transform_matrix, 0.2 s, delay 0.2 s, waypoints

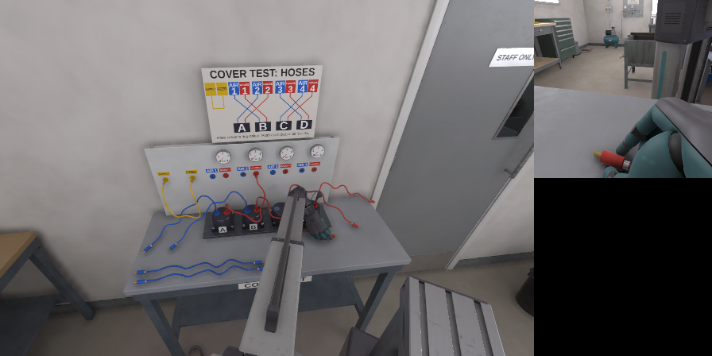R 55 -691 863, -56 -28 -78, -47 88 3, 3, tips 18 31 122, 16 63 122, 7 36 87, -9 32 78, -18 32 71. Base. Head -64 35. Camera -9 90 1696, 35 -74 -58, -90 -43 0
matrix: -0.677 -0.475 -0.563 0.055 -0.387 0.880 -0.278 -0.691 0.627 0.030 -0.779 0.863; gripper: 0.003; thumb: 0.018 0.031 0.122; index: 0.016 0.063 0.122; middle: 0.007 0.036 0.087; ring: -0.009 0.032 0.078; little: -0.018 0.032 0.071
base: 0.000 0.000 0.000
head: -1.123 0.615

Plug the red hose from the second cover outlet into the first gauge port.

matrix: -0.672 -0.475 -0.569 0.053 -0.391 0.879 -0.272 -0.691 0.629 0.040 -0.776 0.859; gripper: 0.000; thumb: 0.015 0.036 0.122; index: 0.016 0.064 0.122; ring: -0.009 0.031 0.077
head: -1.119 0.616
